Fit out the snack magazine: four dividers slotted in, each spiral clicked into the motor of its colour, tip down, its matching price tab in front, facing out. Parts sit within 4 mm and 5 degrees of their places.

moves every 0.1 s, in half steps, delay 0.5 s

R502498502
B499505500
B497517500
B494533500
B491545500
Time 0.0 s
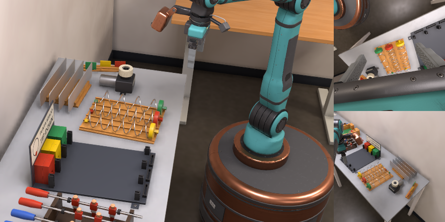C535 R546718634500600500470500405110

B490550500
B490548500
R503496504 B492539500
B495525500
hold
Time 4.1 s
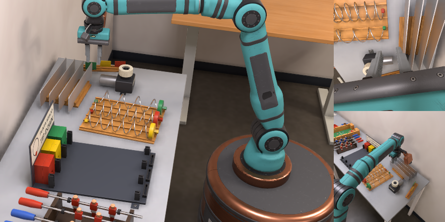C535 R456758685501600500400501504029

hold
hold
hold
hold
R505496503
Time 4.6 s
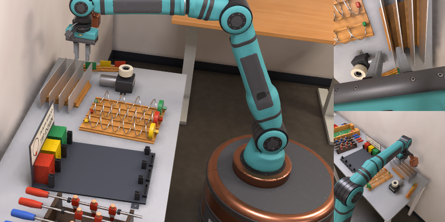C535 R446762694500600500402500520029

R507494503
hold
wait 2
R500510500500500502493
R500526500
R500552500
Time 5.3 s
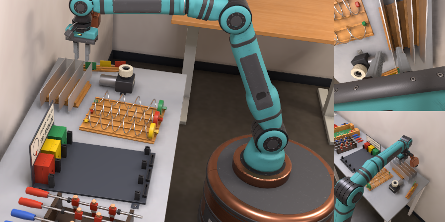C535 R446762695500600500402500520029

R498574500
R500592500
R500596500
R502590500
R502580500
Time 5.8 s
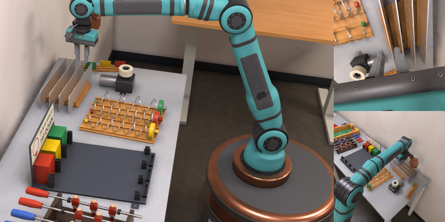C535 R446765694500600500402500520022

R502560502
R502540502
R502518502
hold
hold
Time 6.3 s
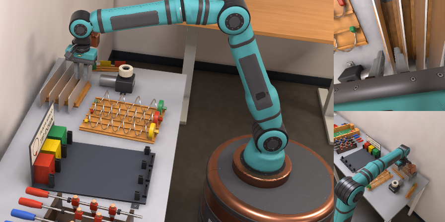C535 R445786694500600500402500520022

R502498502500502500477
hold
hold
hold
hold
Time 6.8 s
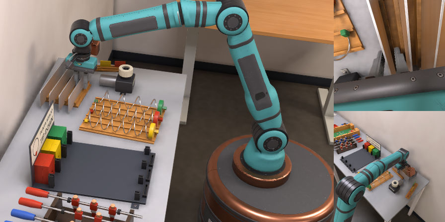C535 R445793694500600500402500520022

hold
R502484502
R502468502
R502438502
R502412500
R503388495500498500500
R504376489500494500500
R509382465500486500500
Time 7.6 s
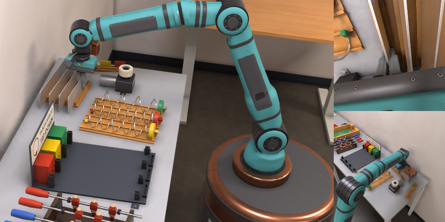C535 R445793694500600500402500521003

R515396440500478500500
R519424409500470500500
R521448392498464500500
R523470381498458500500
R524484377498456500500
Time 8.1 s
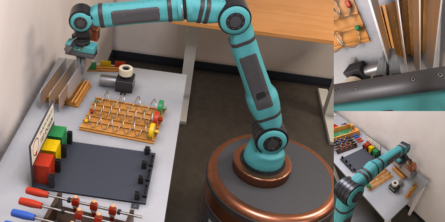C535 R445774693500600500402500520003

R526494375500456500500
R526500375500458500500
R526502375498458500500
R526500375498458500500
R526500375498456500500
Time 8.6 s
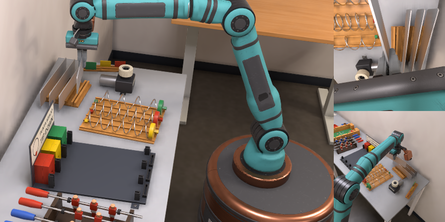C535 R449758674500600501400500496003

R526500375498456500500
R524500377498456500500
R524500377498458500500
R526502375500458498500
R526502375500456498500
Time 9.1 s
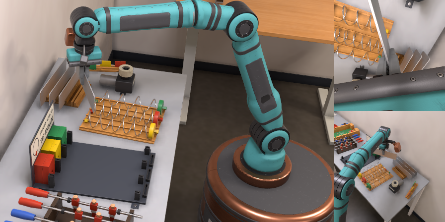C535 R454759645499600501407500463003

R526500375498456500500
R524500375498456500500
R526500375498458500500
R526502375498458500500
R526504375498458500500
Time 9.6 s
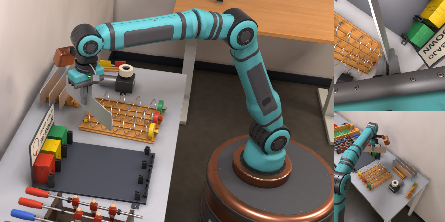C535 R460760614500600501428500431003

R524506377498456500500
R525510379500458500500
R524518383500460500500
R521530402500466500500
R516538425498474500500
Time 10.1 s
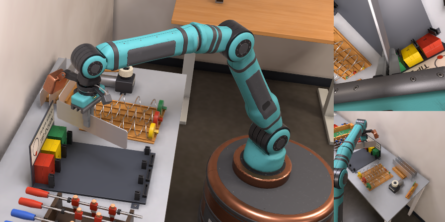C535 R464761588500600500452500412003

R510538459
R507528484498494500500
R504516499
hold
hold
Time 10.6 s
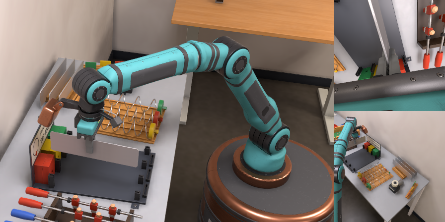C535 R469765561500600501483501402003

hold
R502508502
R502520502
R500536502500500498500
R500542502
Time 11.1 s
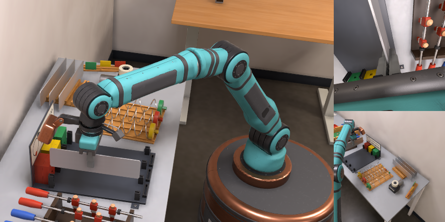C535 R470772556500600500489500401003

R500540502
R502532502
R504526501
R504524501
R502526502
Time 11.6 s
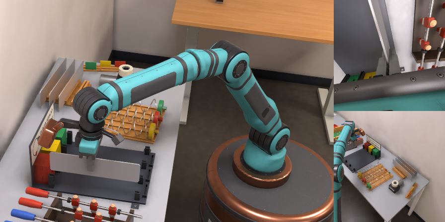C535 R470778556500600500489500401003

R502526502
R502528502
R502532502
R502530500
R502524500
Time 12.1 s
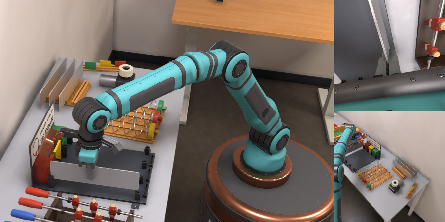C535 R470785556500600500489500401003

R502514502
R502504502
hold
hold
R502496502500500500500
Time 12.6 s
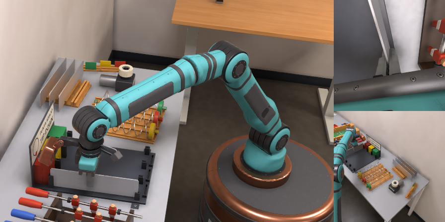C535 R470792556500600500489500401003

hold
hold
hold
R502496502500500500517
hold
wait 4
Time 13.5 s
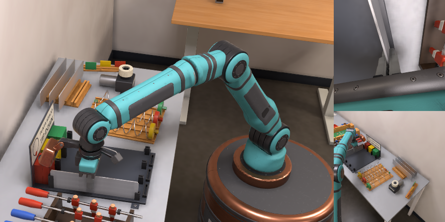C535 R470793556500600500489500401006

R502486500
R502470500
R502438502
R503410504
R499386515500504500500
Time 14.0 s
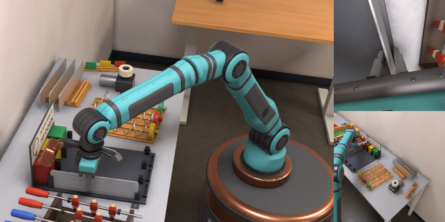C535 R470793556500600500489500401020

R496380531500510500500
R488394562500520500500
R483414589500530500500
R476442613500538500500
R472464624500542500500
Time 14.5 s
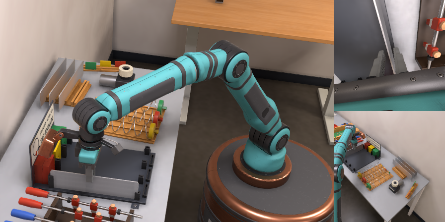C535 R470782556500600500489500401020

R472482628500544500500
R472490628502544500510
R473496630502544500500
R471498630502544500500
R471498632500544500500
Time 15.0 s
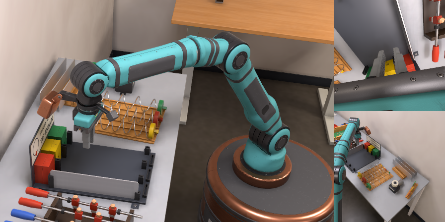C535 R466763573500600499469499405020

R471498630500542500500
R471498630500542502500
R471498630502544502500
R471498630502544502500
R473498630502544500500
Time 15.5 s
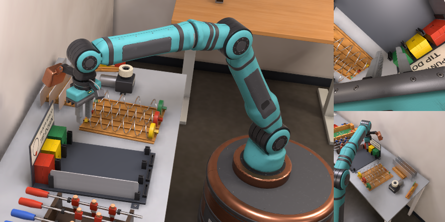C535 R459762602500600500438500421030

R471500630500544500500
R471498630500544500500
R471498630500544500500
R473498630502544500500
R471498630502542500500
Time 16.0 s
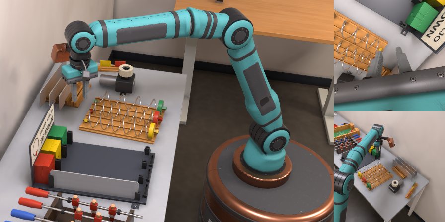C535 R451762634500600500414500450030

R471498630502542500500
R471498630502544502500
R472498628502544502500
R476498615500538500500
R479498598500532500500
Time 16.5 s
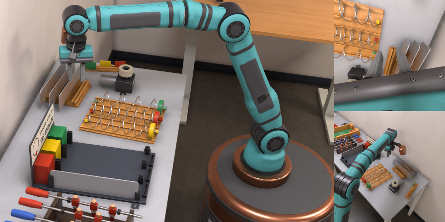C535 R445762660500600499402500479030

R485498570500524500500
R493498546502516500500
R498498523
hold
hold
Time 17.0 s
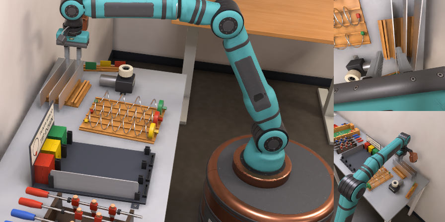C535 R438763688500600499401500511030

R502496502
hold
R502498502500500502493
R502508502
R502522502
R502550502
R502574502
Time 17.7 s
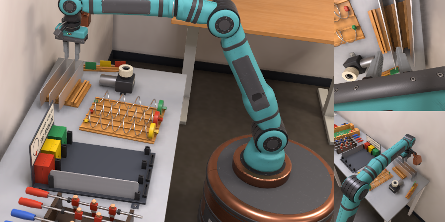C535 R436763696500600500402500520030

R502590502
R502594502
R502588502
R502578502
R502558502
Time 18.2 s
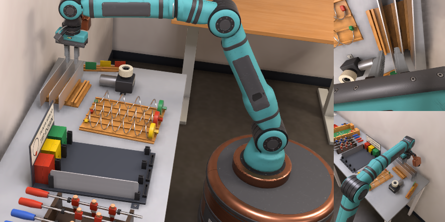C535 R436769696500600500402500520023

R502538502
R502518502
hold
hold
R502496500498500500477
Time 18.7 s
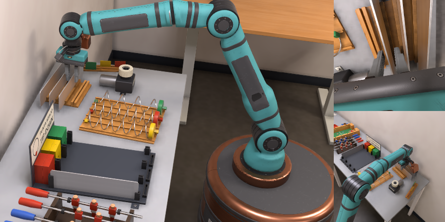C535 R436791696500600500402500520023

hold
hold
R502498502500500500500
hold
hold
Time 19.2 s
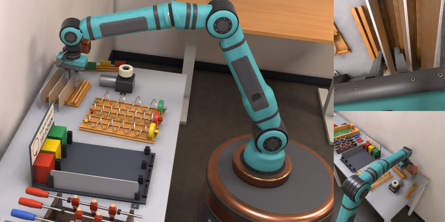C535 R436793696500600500402500520023

hold
R502484502
R502468502
R502438502
R502410500
R504386497500498500500
R506374491500496500500
R513378471500488500500
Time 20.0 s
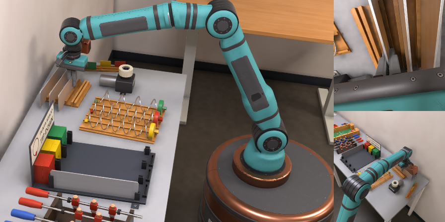C535 R436793696500600500402500520003

R518388447500480500500
R525412420500468500500
R531434402498462500500
R535458391498458500500
R537472389498456500500
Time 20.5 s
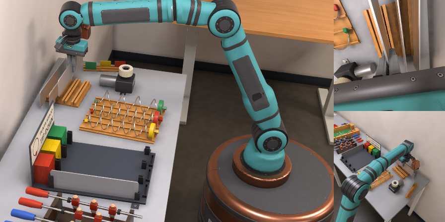C535 R436774696500600500402500519003

R537482389500456500500
R535486389500456500500
R535486387498456500500
R535488387498456500500
R537488387498456500500
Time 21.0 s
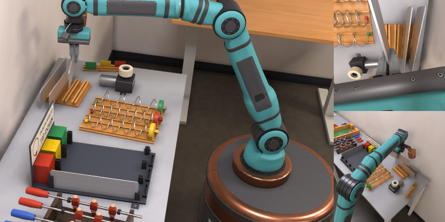C535 R442756678500600500400500496003

R537488389498456500500
R537488389498456500500
R537488389500456500500
R537490387500456500500
R537488387500456498500
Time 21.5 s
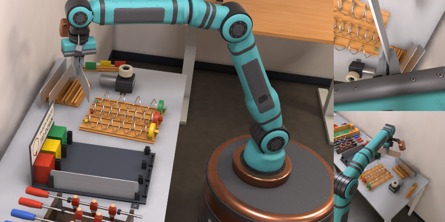C535 R450753650500600500409500458003

R537488389498456498500
R535488389498456500500
R535490389498456500500
R535490389498456500500
R537496389498456500500
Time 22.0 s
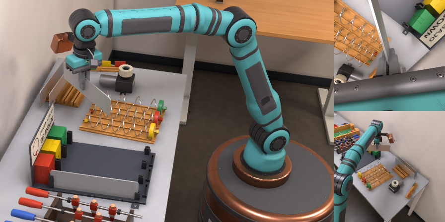C535 R457751627500600500427500432003

R537504389498456500500
R535526391500458500500
R533546398500460500500
R525574422500470498500
R518596449498480498500
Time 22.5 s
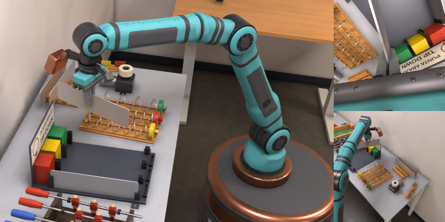C535 R464750601500600500455500411003

R509598476498490500500
R507586493
R504560499
R502540502
R502518502
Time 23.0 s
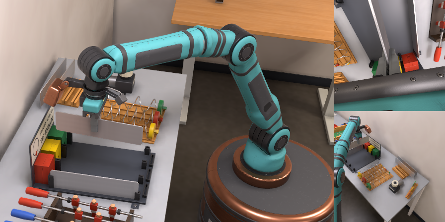C535 R471758577500600501485501401003

hold
hold
hold
hold
hold
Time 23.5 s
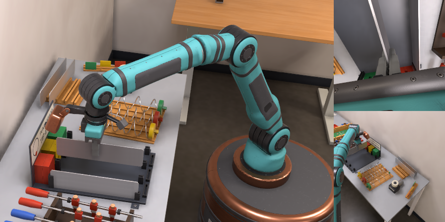C535 R472777574500600500489500401003

R500494502
hold
hold
R502496502
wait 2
R502506502
R503514504
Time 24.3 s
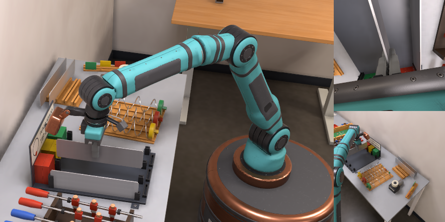C535 R472777574500600500489500401003

R503522504
R502524502
R504524501
R504524501
R502524502
R502524502
R502530502
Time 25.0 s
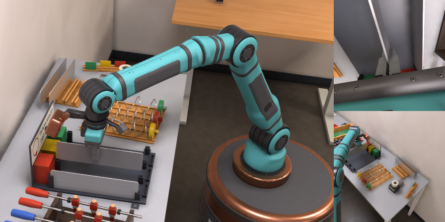C535 R472780575500600500489500401003

R502532500
R502528502
R502524502
R502512502
hold
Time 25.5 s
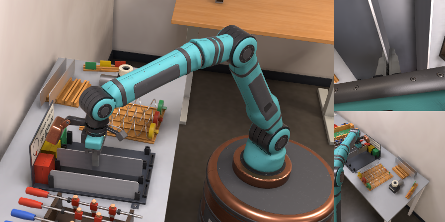C535 R472787574500600500489500401003

hold
R502498502500500500517
hold
hold
hold
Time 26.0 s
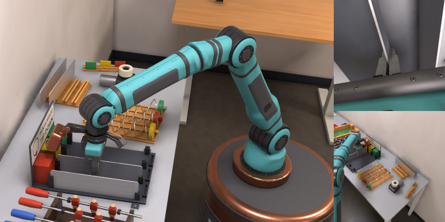C535 R472793574500600500489500401003

hold
hold
hold
R502484502
R502468502
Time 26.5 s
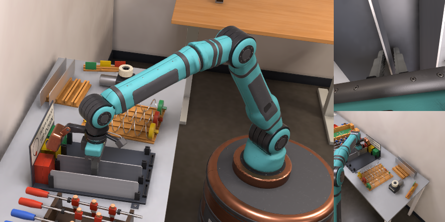C535 R472793575500600500489500401020

R502438502
R500414502
R498392511500504500500
R493384526500510500500
R484396554500520500500
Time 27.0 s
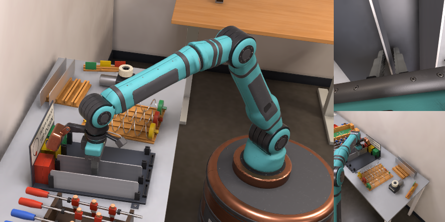C535 R472791575500600500489500401020

R475414578500530500500
R467442600500538500500
R463462609500542500500
R461480614500544500500
R460490616500544500510
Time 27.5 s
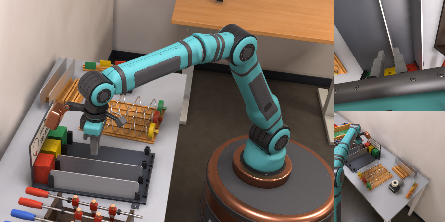C535 R471772577500600500485500401020

R460496616502544500500
R460498616502544500500
R462496616502544502500
R462498616500544502500
R462498616500544500500
